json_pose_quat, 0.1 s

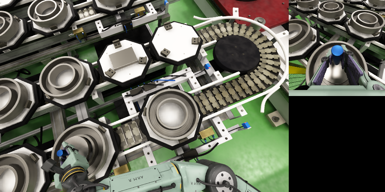R 177 827 1039, 16 75 -64, 98 -19 1, 20. Camera 323 542 1575, 28 17 -94, 39 -92 -5
{"arm": {"position": [0.177, 0.827, 1.039], "rotation": [0.264, -0.699, -0.577, -0.330], "gripper": 0.020}}

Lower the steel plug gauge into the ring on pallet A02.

{"arm": {"position": [0.178, 0.820, 1.043], "rotation": [0.277, -0.691, -0.571, -0.347], "gripper": 0.000}}
